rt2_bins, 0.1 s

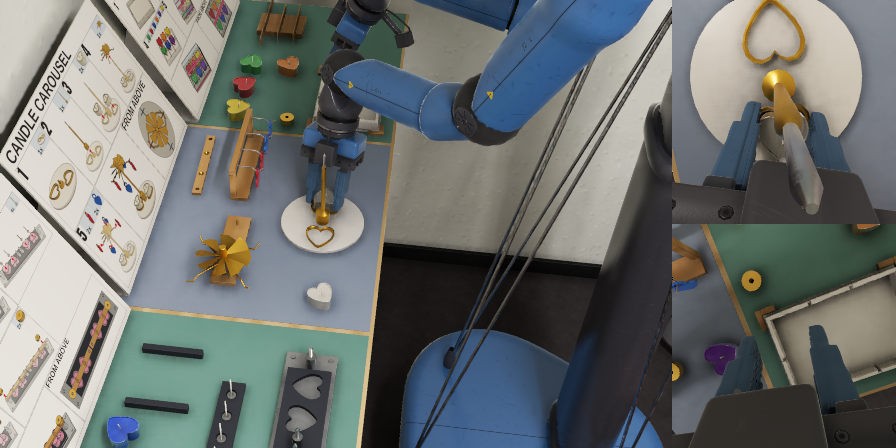R 439 -284 954, 38 -8 -92, -19 -98 0, 40. L 421 -34 851, 9 30 -95, 96 -27 0, 37. Base. Camera 296 1131 1954, 6 -71 -70, -99 -12 3

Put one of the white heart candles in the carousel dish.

0 128 128 128 128 128 128 147 128 128 128 128 128 128 118 128 128 128
